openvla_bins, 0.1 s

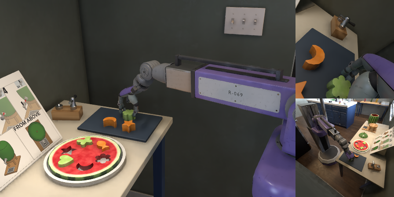R -81 55 1303, 3 91 42, -81 -23 54, 47, tips 15 17 122, 23 83 123, 6 74 123, -8 29 72, -17 30 63. Base. Camera 638, -2 -91 -42

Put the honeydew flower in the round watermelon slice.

128 125 127 128 128 128 87 128 128 128 128 128 128 128 128 128 128 128 127 128 128 128 128 128 128
